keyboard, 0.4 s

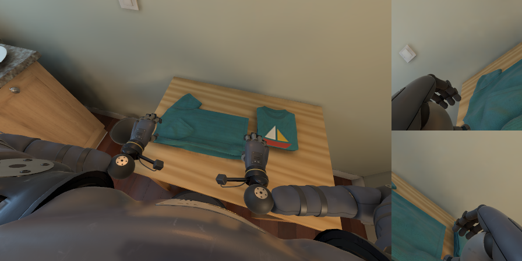R 194 528 228, 13 82 55, 18 -57 80, 42, tips 15 18 124, 21 75 126, 4 75 126, -13 76 122, -28 78 110. L -160 528 308, 12 82 55, -18 57 -80, 42, tips 15 -18 125, 21 -75 125, 4 -76 125, -12 -76 121, -27 -78 109. Camera 1395, 0 87 49, 100 0 0

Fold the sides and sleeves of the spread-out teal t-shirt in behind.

R> d8 r6 w34 k2 j1 x1 L> d7 r6 w34 k2 j1 x1
